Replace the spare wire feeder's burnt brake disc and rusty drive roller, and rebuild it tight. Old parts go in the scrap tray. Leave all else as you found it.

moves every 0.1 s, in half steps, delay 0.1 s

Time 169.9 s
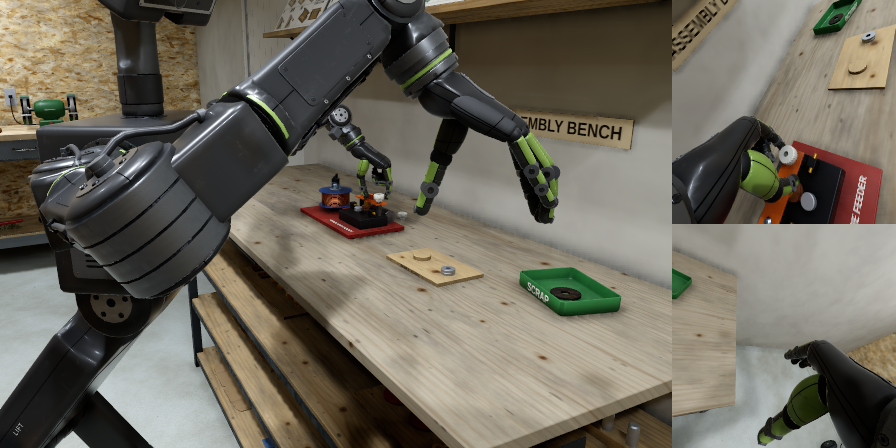C516 R537536391501600500599499487096t515488623i521606624m504606625r487607622l472604602e466527347 L524584618500600500403500524021t515477624i515426626m506456574r490460566l479460559e431532601

L559498487
L537498466i500501500
L499496459
L485494450
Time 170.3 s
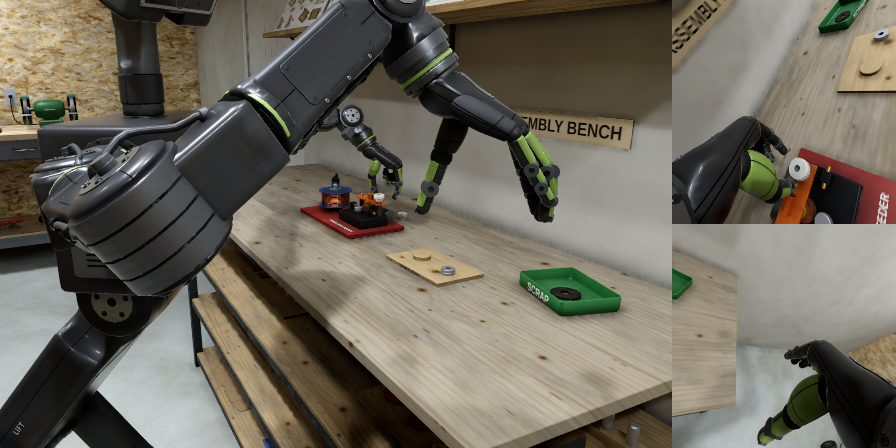C516 R537536392500600500599500488096t515488623i521606624m504606625r487607622l472604602e467527347 L530585614500600500403499524022t509480624i515430625m506456574r490460566l479460559e435533601

L485496447t508496500e474498499
L464496471t510492500e460496497
L441496507t506491499e444490494
L461498530t500498500e469498496
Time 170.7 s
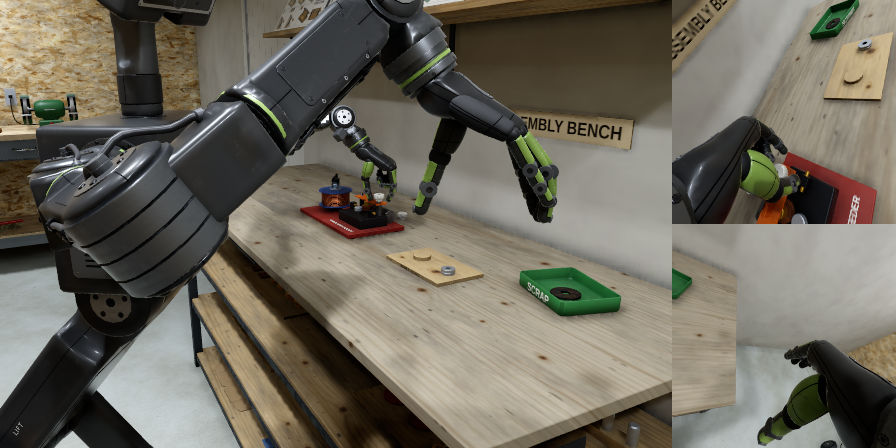C516 R537536391501600500599499487096t515488623i521606624m504606625r487607622l472604602e466527347 L523584609500600500403500524018t517476624i515430625m506456574r490460566l479460559e427532600

L498500538t498501500
L510498549
L509500553
L533500526i499508499
